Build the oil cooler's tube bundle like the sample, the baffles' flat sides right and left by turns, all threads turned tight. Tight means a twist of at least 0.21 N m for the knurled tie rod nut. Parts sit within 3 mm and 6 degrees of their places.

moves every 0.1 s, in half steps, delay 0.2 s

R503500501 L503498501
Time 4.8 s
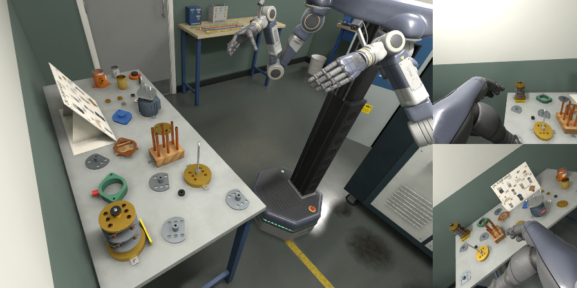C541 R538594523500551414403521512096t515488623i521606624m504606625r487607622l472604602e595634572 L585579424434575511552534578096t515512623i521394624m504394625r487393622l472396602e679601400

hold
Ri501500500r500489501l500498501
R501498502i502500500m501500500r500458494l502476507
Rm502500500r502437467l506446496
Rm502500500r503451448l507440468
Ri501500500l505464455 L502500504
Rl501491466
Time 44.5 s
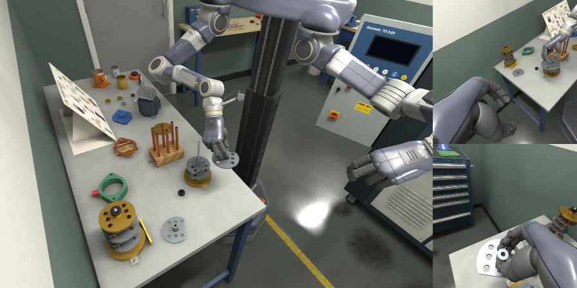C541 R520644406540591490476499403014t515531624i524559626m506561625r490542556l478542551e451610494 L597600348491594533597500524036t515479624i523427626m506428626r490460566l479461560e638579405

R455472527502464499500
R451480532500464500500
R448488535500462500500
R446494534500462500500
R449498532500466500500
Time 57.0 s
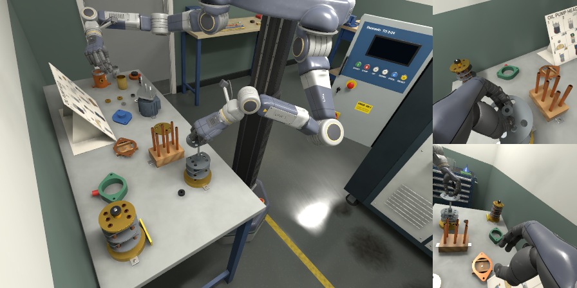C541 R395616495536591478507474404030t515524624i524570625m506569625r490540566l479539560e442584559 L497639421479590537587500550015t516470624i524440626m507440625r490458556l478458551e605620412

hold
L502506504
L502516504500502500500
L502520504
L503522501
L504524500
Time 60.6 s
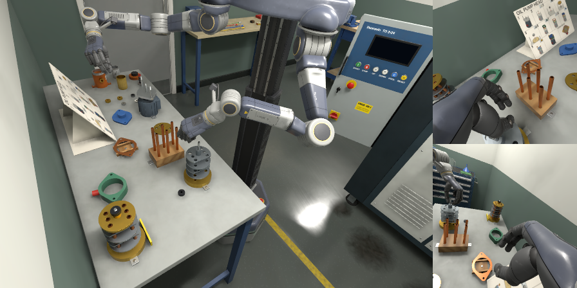C541 R395616495536591478507474404030t515524624i524570625m506569625r490540566l479539560e442584559 L486646431492594534597500524015t516467623i523438625m506436625r490460565l479461559e591616405

L453492557489532501500e420470493
L456504556490530503500e428478503
L472522543495520503500
L489534528498510501500
L501524511
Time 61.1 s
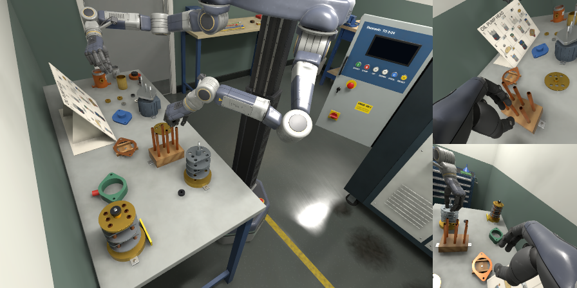C541 R395616495536591478507474404030t515524624i524570625m506569625r490540566l479539560e442584559 L473644446502597525600500493019t515470624i524436625m506436625r490460566l478461560e570608401

L505508502
hold
L503498501
hold
hold
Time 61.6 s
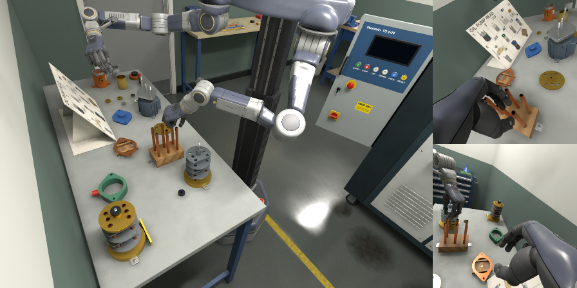C541 R395615495536591478507474404030t515524624i524570625m506569625r490540566l479539560e442584559 L471649450503597524599500489019t515470624i524436625m506436625r490460566l478461560e568609403

L502514504
L502528508500498500500
L503532510
L502528508
L503518505
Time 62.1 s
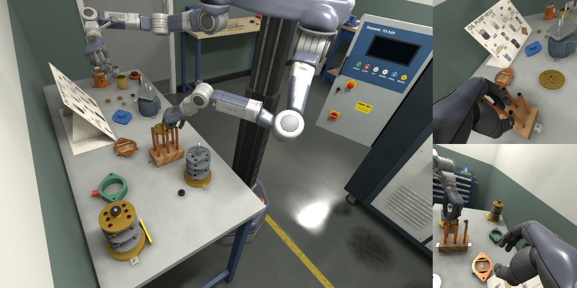C541 R395616495536591478507474404030t515524624i524570625m506569625r490540566l479539560e442584559 L471653451503597524599500490019t515470624i524436625m506436625r490460566l478461560e568611405

hold
hold
Lt500495500i500504500m500504500
Lt500494500i500505500
Li500505500m500504500
Lt500495500i500505500m500504500
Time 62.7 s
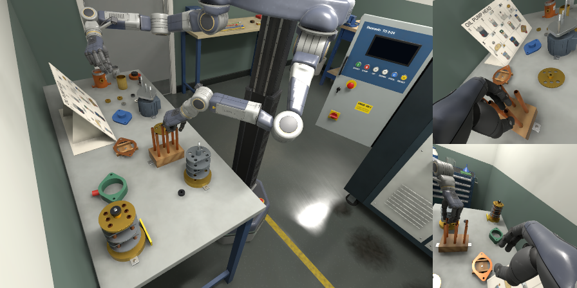C541 R395616495536591478507474404030t515524624i524570625m506569625r490540566l479539560e442584559 L471656452503597524599500490019t515470624i524436625m506436625r490460566l478461560e568613406

Lt500495500i500505500m500504500
Lt500497500i500506500m500505500
Lt500497499i499502499m500501500
Lt501493497i499502498m500501498r500500497l501500498
Ll501500497
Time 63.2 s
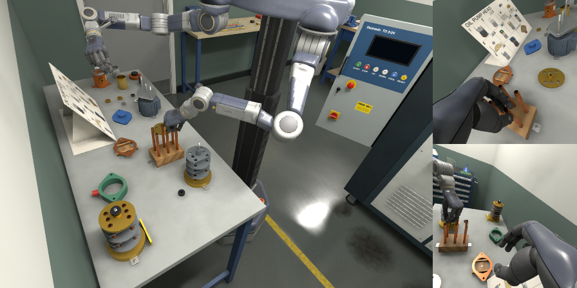C541 R395616495536591478507474404030t515524624i524570625m506569625r490540566l479539560e442584559 L471656452502597524599500490005t515464625i524444626m507442626r490460566l478461560e568613406

Lt501494498r500500497
Li499503499m500503499r500500497l500500497
hold
hold
Lr500499498l500499499
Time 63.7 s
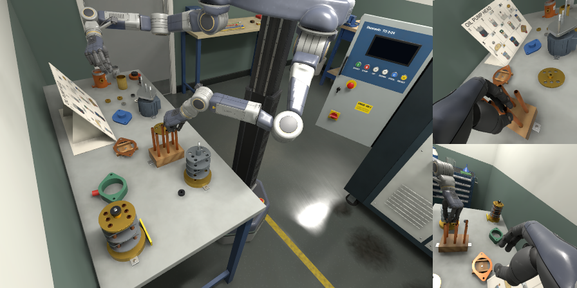C541 R395616495536591478507474404030t515524624i524570625m506569625r490540566l479539560e442584559 L471656452503597524599500490005t515462624i524443625m507442625r490460562l479461556e568613406

L503494501
L503472501
L503450501e487476484
L505436497500504500500e486466478
L508428494500510500500
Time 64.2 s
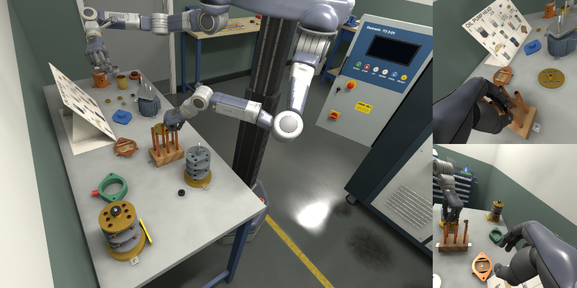C541 R395616495536591478507474404030t515524624i524570625m506569625r490540566l479539560e442584559 L471654452502597525599500490005t515462624i524443625m507442625r490459560l478460554e568612406

L512422485500518500500
L519420475500524500500
L524420463498528501500
L530420453499530503500
L535420444501528502500e513456473
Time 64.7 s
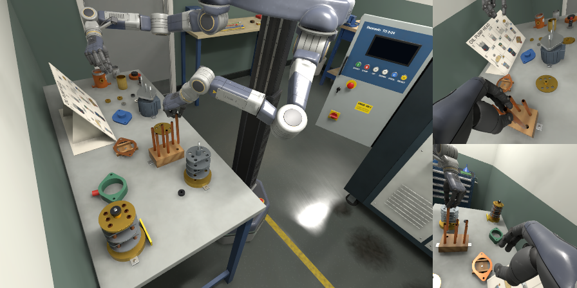C541 R395616495536591478507474404030t515524624i524570625m506569625r490540566l479539560e442584559 L473635448505597524598500478005t515462624i524443625m507442625r490459560l478460554e566602399

L538420438498528501500
L540418437498528501500
L539424440501528502500
L536448443501522502500
L534476447498516501500t500495498l500500499
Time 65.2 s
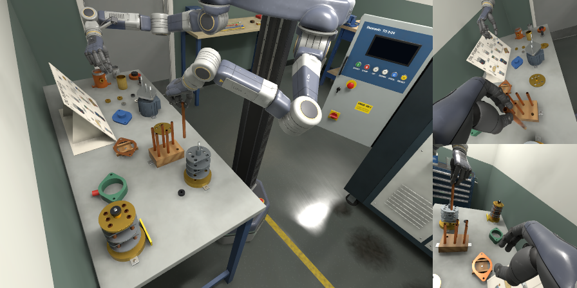C541 R395615495536591478507474404030t515524624i524570625m506569625r490540566l479539560e442584559 L482613433509597520588501452005t515462624i524443625m507442625r490459560l478460554e570591392

L531492455498510501500
L525498465e520496495
L517500476e513494495
L512500487
L506500495
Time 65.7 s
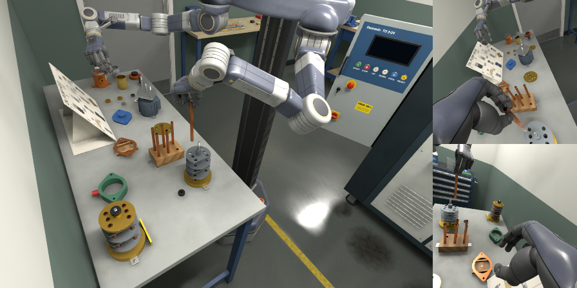C541 R395616495536591478507474404030t515524624i524570625m506569625r490540566l479539560e442584559 L490606419510598519581503441005t515462624i524443625m507442625r490459559l478460554e574588390

hold
hold
hold
L505514502
L505530502501500502500
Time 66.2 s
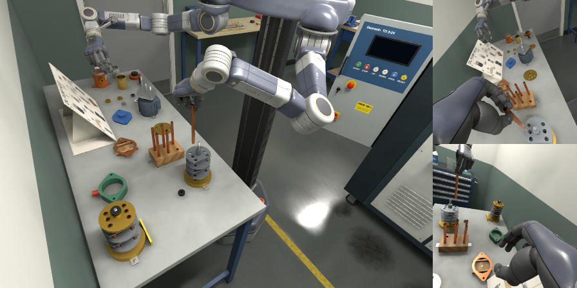C541 R395616495536591478507474404030t515524624i524570625m506569625r490540566l479539560e442584559 L491606417511598519581502441005t515463624i524443625m507442625r490459559l478460554e575588390

L504542500502500504500
L504548500
L505546502501500502500t499496499
L504542500e513520507
L504530500501500502500
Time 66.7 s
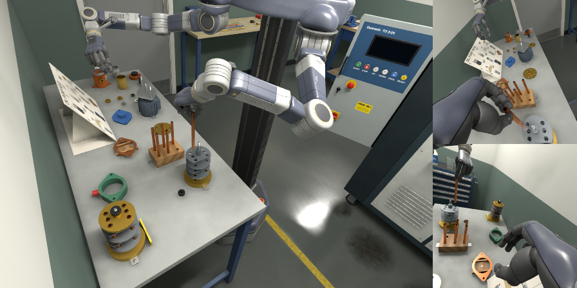C541 R395616495536591478507474404030t515524624i524570625m506569625r490540566l479539560e442584559 L491615418509598520581504441005t515463624i524443625m507442625r490459559l478460554e577594392

L503518501
L503506501
hold
hold
hold
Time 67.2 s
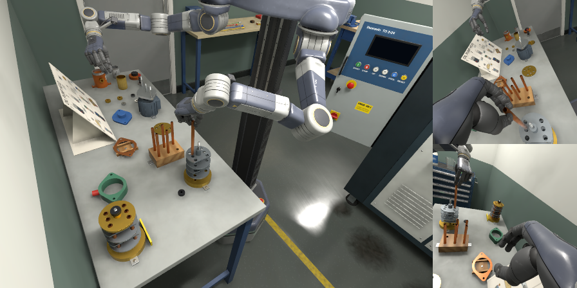C541 R395616495536591478507474404030t515524624i524570625m506569625r490540566l479539560e442584559 L491622418508598520581505441005t514463624i524444625m507442625r490459559l478460554e579598393

hold
hold
L504500500t501495499i500502500
L505502497
L505502497
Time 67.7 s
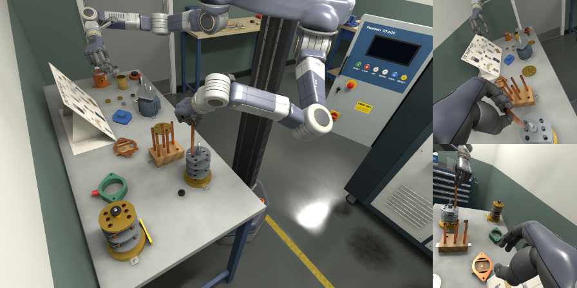C541 R395616495536591478507474404030t515524624i524570625m506569625r490540566l479539560e442584559 L491622418508598520581505441005t514463624i524444625m507442625r490459559l478460554e579597393

L505502497
hold
L504500498
hold
hold
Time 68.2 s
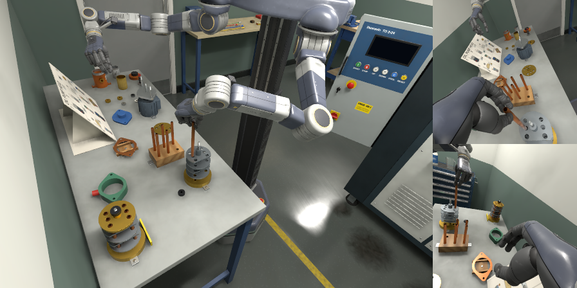C541 R395616495536591478507474404030t515524624i524570625m506569625r490540566l479539560e442584559 L491623417508598520581505441005t515463624i524444626m507442625r490459559l478460554e580598393

hold
hold
hold
L505500502
hold
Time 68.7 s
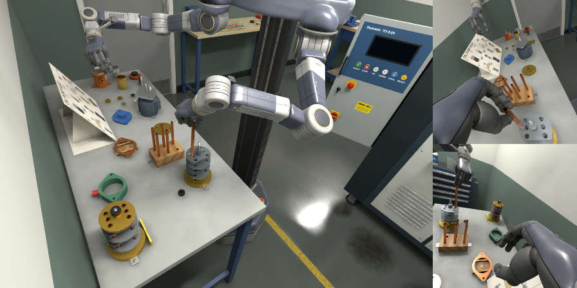C541 R395616495536591478507474404030t515524624i524570625m506569625r490540566l479539560e442584559 L491623417508598520581505441005t515463624i524444626m507442625r490459559l478460554e580598393

L505500502
L504500504
L504502504
L504504503
L505508502
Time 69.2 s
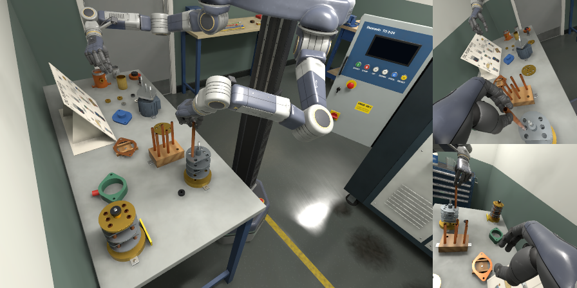C541 R395616495536591478507474404030t515524624i524570625m506569625r490540566l479539560e442584559 L492623417508598520581505441005t515463624i524444626m507442625r490459559l478460554e580598393

L504514500
L503510501
hold
hold
hold
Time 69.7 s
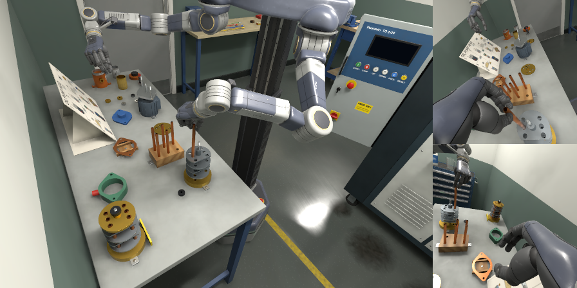C541 R395616495536591478507474404030t515524624i524570625m506569625r490540566l479539560e442584559 L492626417508598520581505441005t515463624i524444626m507442625r490459559l478460554e581600394

L500516500
L497536499
L500554500
L502564499e506524512
L503568501e507524514
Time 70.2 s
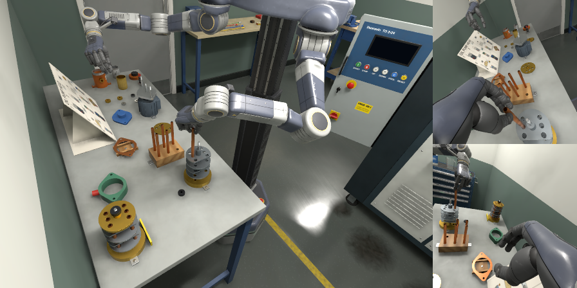C541 R395616495536591478507474404030t515524624i524570625m506569625r490540566l479539560e442584559 L491631417509598520581505441005t515463624i524444626m507442625r490459559l478460554e580602395

L503568501e505526518
L503564501e502524517
L503558501e501520515
L503546501
L503532501t501497499m499502499
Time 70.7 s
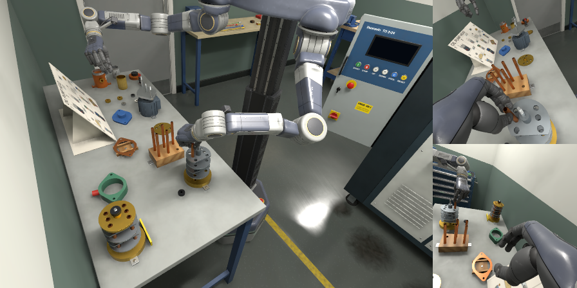C541 R395616495536591478507474404030t515524624i524570625m506569625r490540566l479539560e442584559 L491650417509598520581505441005t515463624i524444626m507442625r490459559l478460554e582609400

L503516501t500499500i500501500m500501500
L503506501t500501500i500499500m500499500
Lt500502500i500498500m501497500
Lt500503500i500496500m500496500
Lt500504500i500495500m500496500
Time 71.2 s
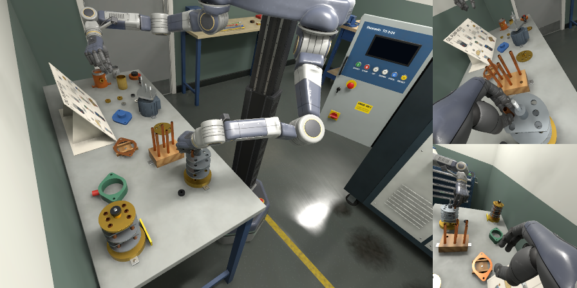C541 R395616495536591478507474404030t515524624i524570625m506569625r490540566l479539560e442584559 L491656417508598520581505441007t515464625i524443626m506441625r490459559l478460554e582611402

Li500495500m500498500r500500502l500500502
Li500498500r500501503l500500503
Lt500501500r500502503l500500503
R506498499t500503500i500496500m500496500 L504494498r500501503
R522506486503498501500t500504500i500495500m500495500 L504472494500498500500l500500502
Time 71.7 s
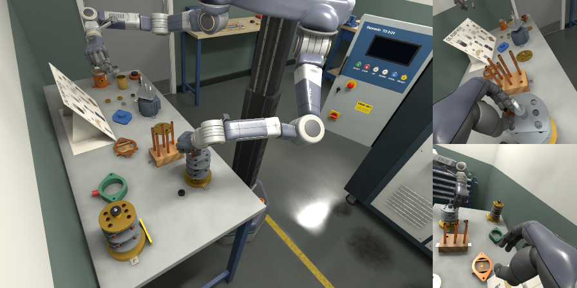C541 R395616495536591478507474404030t515524624i524570625m506569625r490540566l479539560e442584559 L491656417508598520581505441016t515468624i524437626m507437625r490460562l478460556e582612402

R543514469504498503500i500495500 L506446486500496500500r500500502
R561522453506496504500t500499500i500499500m501500500e519524515 L531438473500488500500r500499502l501501502
R575526444507496505500t500504499i499498499m500498499l500500499e518522513 L561442460502480499500e559488488
R582528441509496504500t500502500i500499500m500499500l500499500e515524508 L583450451504474496500e577492497
R581528439507494505500t500502500i500498500l500500499e512522501 L590456448504472496500e581498506
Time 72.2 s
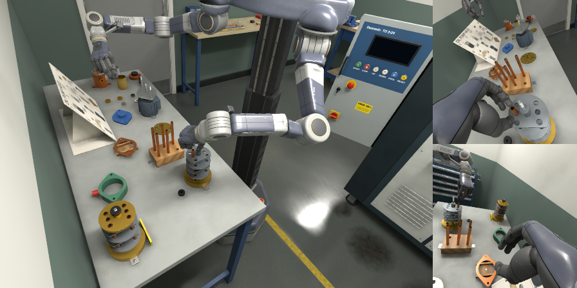C541 R404620487535592483510478403022t515527624i524565625m507565625r490540566l479539560e445588561 L495646413507598521584505447016t515468624i524438626m507437625r490460565l479461559e585609400

R579528440507494505500t501506499i500496499m500497499r500500498l500500498e504520496 L593462449504470496500e581502515
R578530441507496505500t500500501i500501500m500500501r500500501l500500501e502516490 L591462449504470496500e579500518
R578530441507496505500t500502500i500499500m500499500r500500501l500500501e497514486 L591462449504470496500e573496521
R579530440507494505500t499497501i500502501m500502501e492512479 L593462449504470496500e567494522
R579530440507494505500m500501500e486508473 L593462449505470497500e564492524
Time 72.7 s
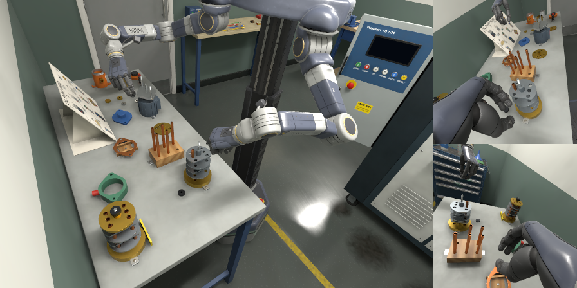C541 R426628470530595492515487402016t516532624i524562625m506563625r490540566l478539559e448593562 L519634399504596526596504472016t515468624i524438626m507437625r490460566l479461559e607609402

R579530440507494505500 L593460449505470497500e559490524
R578530441508494507500i500501500 L593460449505470497500e552486523
R578530441508494507500 L591462449505470497500e549484522
R576536446507496505500 L591462449505470497500e546482519
R569544454504496504500 L587464451505470497500e540482518
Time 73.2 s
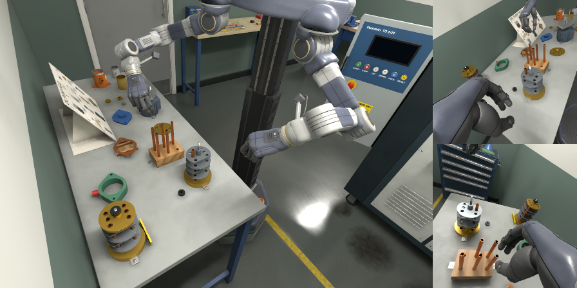C541 R447637454525597501521496402019t515530624i524564625m506564625r490540566l478539560e444595554 L544623384498595531600502502016t515468624i524438626m507437625r490460566l479461559e625607409

R546546472502498504500 L572468461504476498500e530484514
R527542491501500502500 L554478473502482499500e520486508
R510526502500500500500 L528488488
L508494498
L498498501500500500500
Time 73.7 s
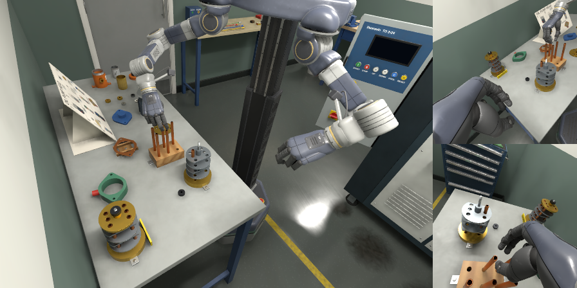C541 R460649445522597506524500403019t515530624i524564625m506564625r490540566l478539560e441598545 L563616373491594533597501524016t515468624i524438626m507437625r490460566l479461559e635603414

hold
L499500503
hold
hold
R499498503
hold
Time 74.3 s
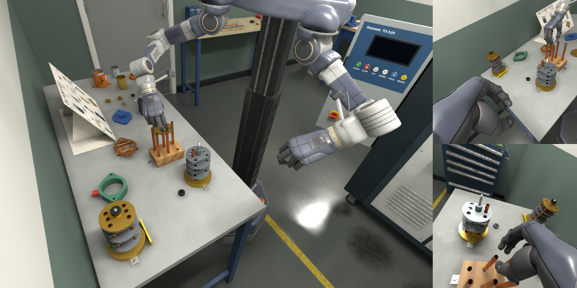C541 R460649445522597505524500403019t515530624i524564625m506564625r490540566l478539560e441599545 L563615373491594533597501524016t515468624i524438626m507437625r490460566l479461559e635602414

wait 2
R504514504
R509530504
R509534504500498500500
R506528504
R504516503
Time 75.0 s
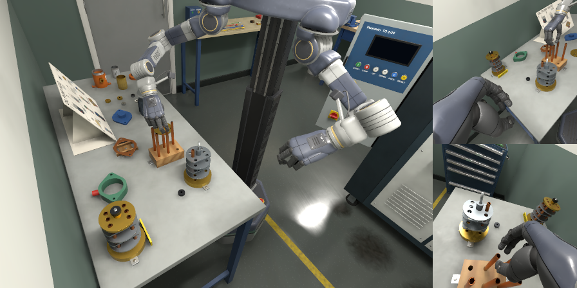C541 R460652446523597505524500403019t515530624i524564625m506564625r490540566l478539560e443601545 L563616373491594533597501524016t515468624i524438626m507437625r490460566l479461559e635602414

hold
hold
Rt500505500i500496500m500496500
Ri500495500m500495500
Rt500505500i500495500m500495500
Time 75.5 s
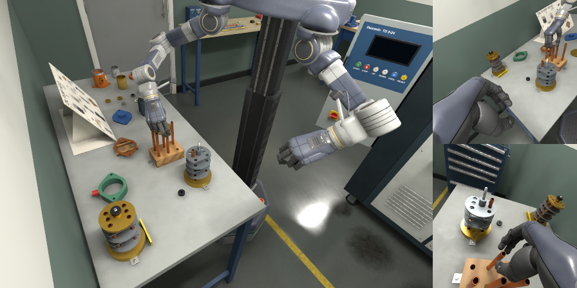C541 R461656446523597506525500403019t515530624i524564625m506564625r490540566l478539560e444603545 L563616373491594533597501524016t515468624i524438626m507437625r490460566l479461559e635602414

Rt500505500i500495500m500495500
R501500502t500505500i500495500m500495500
Rt500501500i500494500m500494500
Rt500504499i499498499m500498499
Rt501507497i499498498r500500497l501501498
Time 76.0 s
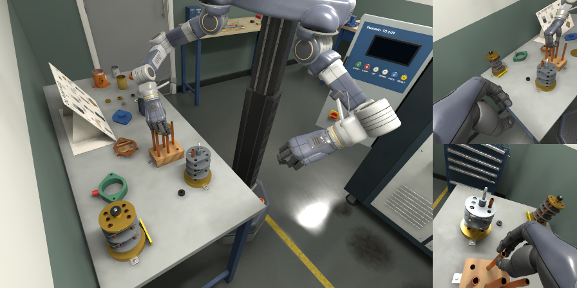C541 R461656446522597506525500403006t515536625i524557626m506557626r490540566l478539560e444603545 L563615373491594533597501524016t515468624i524438626m507437625r490460566l479461559e635602414

Rt501508497
Rm500498498r500500497l501500497
Rt500505498r500500497l500500498
hold
Rt500505499r500501498l500501498
R501494502
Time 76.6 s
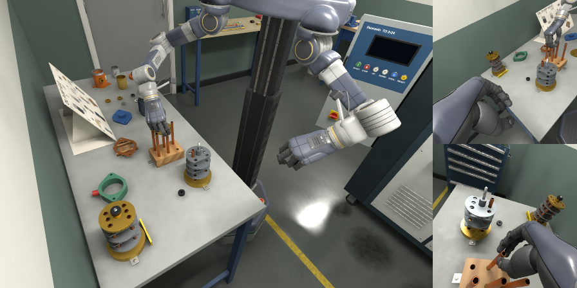C541 R461656446522597506525500403005t515537624i524557625m507557625r490540563l479540557e444603545 L563616373491594533597501524016t515468624i524438626m507437625r490460566l479461559e635602414

R501476502
R501454502
R503442501500498500500
R506436499500492500500e479468490
R513438495500480500500e475466477
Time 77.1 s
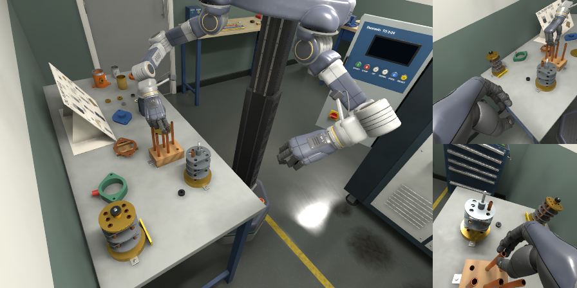C541 R461651446522597506525500403005t515537624i524557625m507557625r490541560l479541554e443601545 L563615373491594533597501524016t515468624i524438626m507437625r490460566l479461559e635602414

R522440491500470500500e474470462
R532442484498466501500e474474453
R539442480498466501500r500501499l500500499e475472446
R547442478499466498500e477470438
R553440476499466498500
